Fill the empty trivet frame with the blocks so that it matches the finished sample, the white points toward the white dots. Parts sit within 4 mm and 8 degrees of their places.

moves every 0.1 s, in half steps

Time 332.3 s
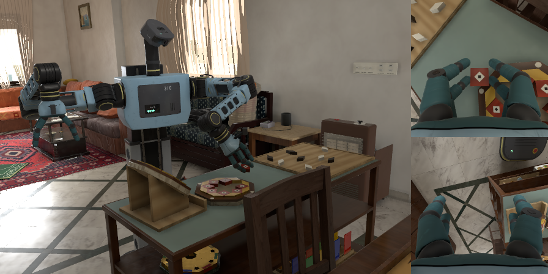C514 R368571546500600500589500546112t519434631i519566631m481566631r481434631e327549601 L531609574562578509486522404030t519523631i519477631m481476631r481524631e535544632

L443526432500488500500
L467532458r500493499
L487526482498498501500
hold
hold
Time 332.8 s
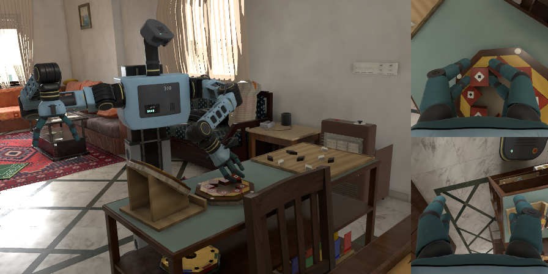C514 R368571546500600500589500546112t519434631i519566631m481566631r481434631e327549601 L522614564561578514492523403030t519523631i519477631m481476631r481524632e521550623

Lr500493498
hold
hold
Lm500507499
L504498505
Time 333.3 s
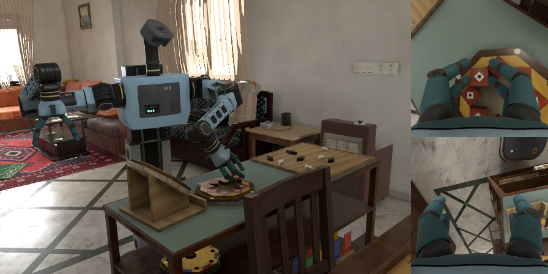C514 R368571546500600500589500546112t519434631i519566631m481566631r481434631e327549601 L523615564561578513491523403030t519523631i519477631m481476631r481523631e522550623

hold
hold
L502500504m500508498r500493498
hold
hold
L500502504499500498500
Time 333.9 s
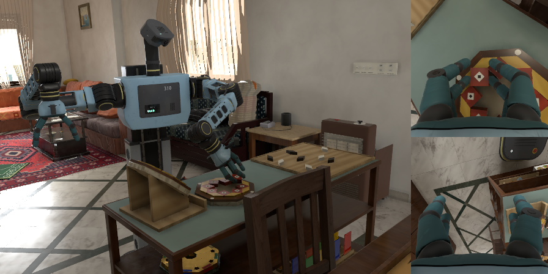C514 R368571546500600500589500546112t519434631i519566631m481566631r481434631e327549601 L523615564561578513491523403030t519523631i519477631m481476632r481523631e522550624

L500504504
L500510504
L499516503m500508497
L501518502
L502516504
